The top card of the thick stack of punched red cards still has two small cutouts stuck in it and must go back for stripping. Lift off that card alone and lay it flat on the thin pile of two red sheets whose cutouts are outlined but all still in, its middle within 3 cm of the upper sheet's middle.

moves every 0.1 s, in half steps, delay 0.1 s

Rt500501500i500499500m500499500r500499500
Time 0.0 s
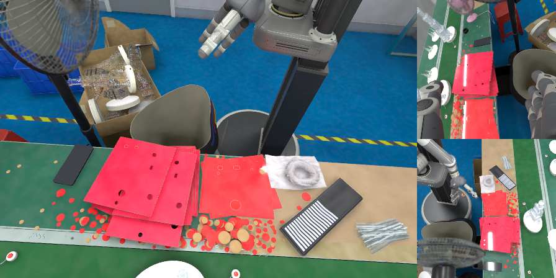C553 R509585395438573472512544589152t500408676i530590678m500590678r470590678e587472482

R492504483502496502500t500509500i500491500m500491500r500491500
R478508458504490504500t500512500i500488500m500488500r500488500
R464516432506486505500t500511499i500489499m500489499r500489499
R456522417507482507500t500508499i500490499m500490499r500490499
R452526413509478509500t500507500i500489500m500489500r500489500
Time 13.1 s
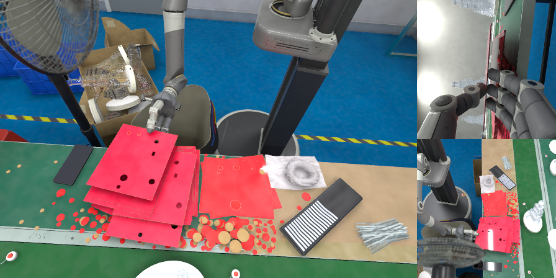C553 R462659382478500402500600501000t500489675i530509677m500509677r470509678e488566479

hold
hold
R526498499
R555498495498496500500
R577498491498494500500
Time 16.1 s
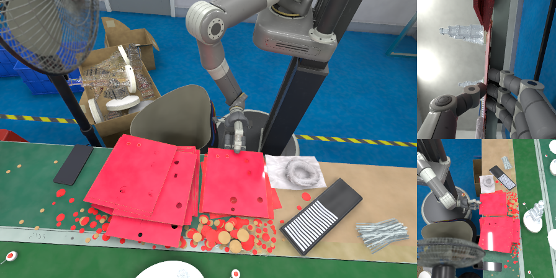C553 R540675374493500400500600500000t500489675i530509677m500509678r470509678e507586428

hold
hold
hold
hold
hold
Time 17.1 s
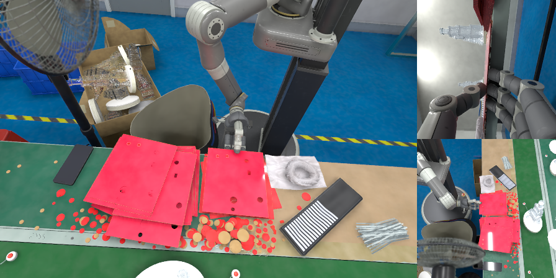C553 R540675374493500400500600500000t500489675i530509677m500509678r470509678e507586428

hold
hold
hold
hold
hold
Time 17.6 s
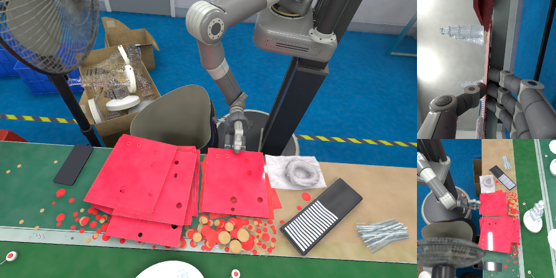C553 R540675374493500400500600500000t500489675i530509677m500509678r470509678e507586428

Ri500494498m500492497
hold
hold
hold
hold
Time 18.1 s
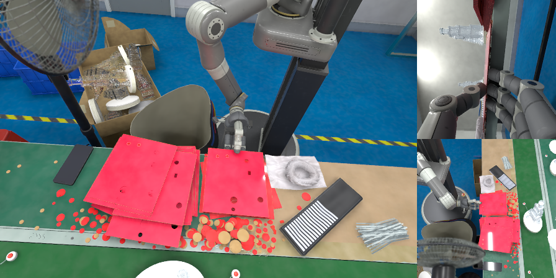C553 R540675374493500400500600500000t500489675i530509678m500509678r470508678e507586428

hold
hold
hold
hold
hold
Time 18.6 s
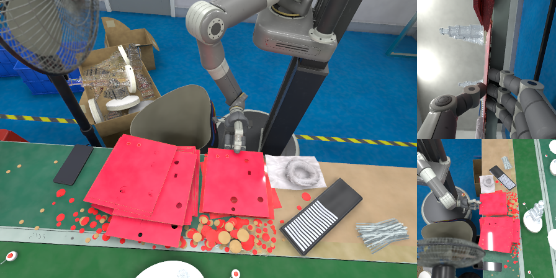C553 R540675374493500400500600500000t500489675i530509678m500509678r470508678e507586428

hold
hold
hold
hold
hold
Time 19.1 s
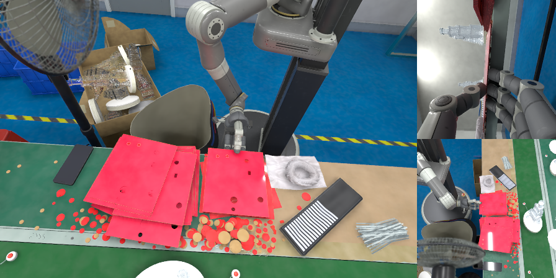C553 R540675374493500400500600500000t500489675i530509678m500509678r470508678e507586428

hold
hold
hold
hold
hold
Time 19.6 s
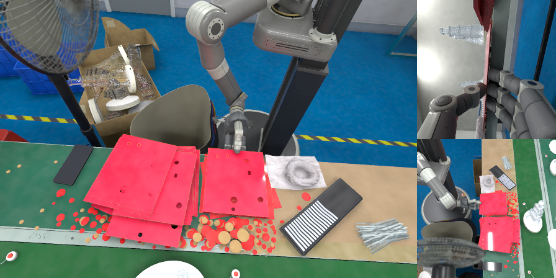C553 R540675374493500400500600500000t500489675i530509678m500509678r470508678e507586428

hold
hold
hold
hold
hold
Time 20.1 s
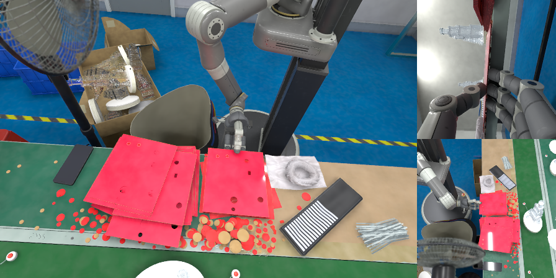C553 R540675374493500400500600500000t500489675i530509678m500509678r470508678e507586428

hold
hold
hold
Rt500507497i500496499m500495498r500496499
Rt500501500i500499500m500499500r500499500
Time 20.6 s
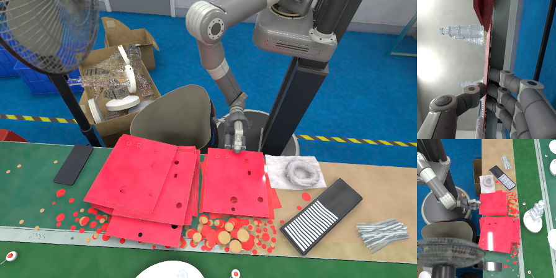C553 R540675374493500400500600500000t500489675i530509678m500509678r470508678e507586428

Rt500499500i500501500m500501500r500501500
Rt500498500i500503500m500503500r500503500
Rt500497500i500504500m500504500r500504500
Rt500494500i500507500m500507500r500508500
Rt500485500i500514500m500515500r500516500
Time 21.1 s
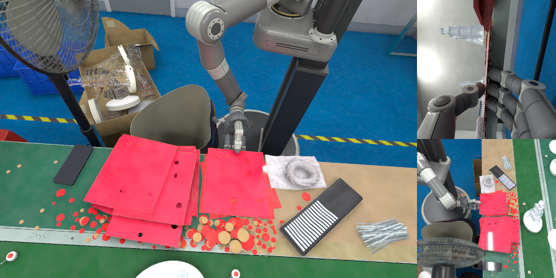C553 R540675374493500400500600500002t500486676i530512678m500511678r470511678e507586428

Ri500513500
hold
hold
hold
hold
hold
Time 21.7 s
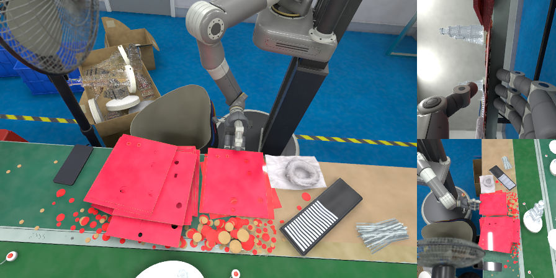C553 R540675374493500400500600500031t500471676i530526678m500526678r470526678e507586428

Rr500501501
R499500506
R500500518
R502500536
R504498559
R505492575r500499499
R506474579
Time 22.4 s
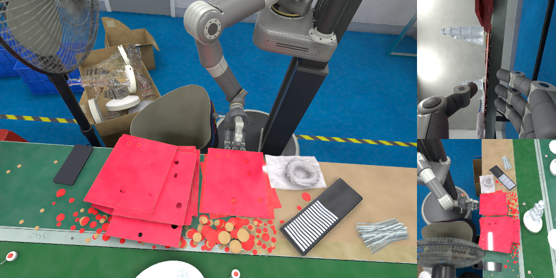C553 R541675379493500400500600500031t500471676i530526678m500526678r470527679e504587432

R505462571
R503462551
R501470528
R501484510
hold
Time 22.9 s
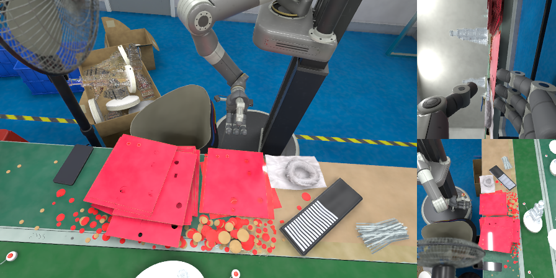C553 R542668397492501400500600501031t500471676i530526678m500526678r470526678e498585441

hold
hold
hold
hold
hold
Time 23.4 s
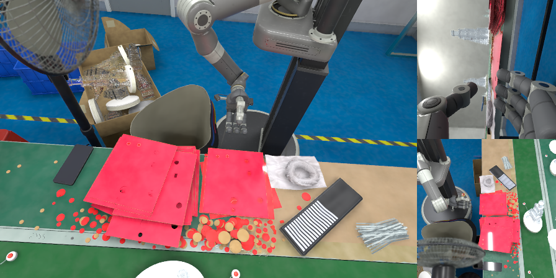C553 R542667398493500400500600500031t500471676i530526678m500526678r470526678e498584442

hold
hold
hold
hold
hold
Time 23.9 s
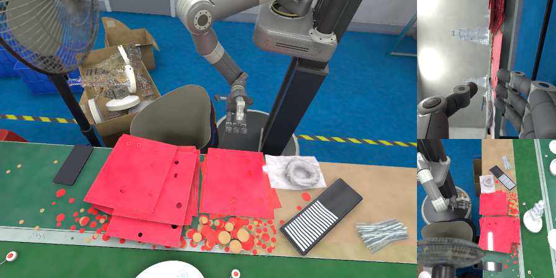C553 R542667398493500400500600500031t500471676i530526678m500526678r470526678e498584442

done
